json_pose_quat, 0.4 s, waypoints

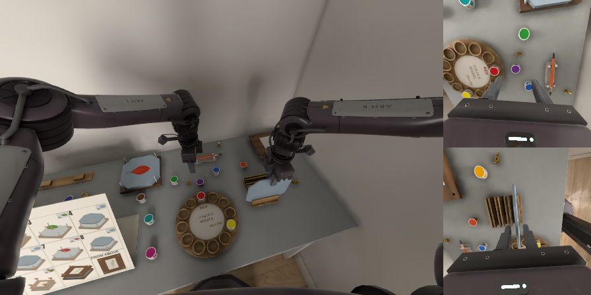R 454 -206 183, 0 0 -100, -99 -16 0, 26. L 558 85 163, 0 0 -100, 100 -2 0, 63. Base. Camera 136 -6 710, 67 -4 -74, -6 -100 0
{"right": {"position": [0.454, -0.206, 0.183], "rotation": [0.000, -0.761, 0.648, 0.001], "gripper": 0.026}, "left": {"position": [0.558, 0.085, 0.163], "rotation": [0.001, -0.714, -0.700, 0.001], "gripper": 0.063}, "base": [0.000, 0.000, 0.000]}

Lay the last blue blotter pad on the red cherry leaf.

{"right": {"position": [0.455, -0.206, 0.183], "rotation": [0.002, -0.761, 0.648, -0.001], "gripper": 0.000}, "left": {"position": [0.559, 0.085, 0.163]}}
